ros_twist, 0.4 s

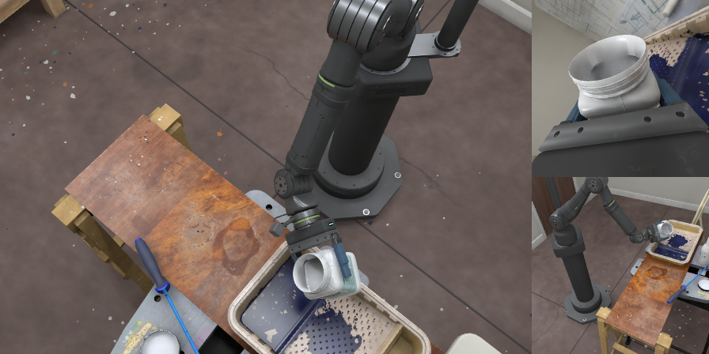R 266 640 165, -23 95 -20, 74 4 -67, 94. Camera 433 886 1350, -4 -39 -92, -100 9 1

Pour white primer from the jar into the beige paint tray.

twist: {linear: {x: -0.023, y: 0.025, z: 0.000}, angular: {x: 0.02, y: 0.10, z: 0.02}}
gripper: {position: 0.083}
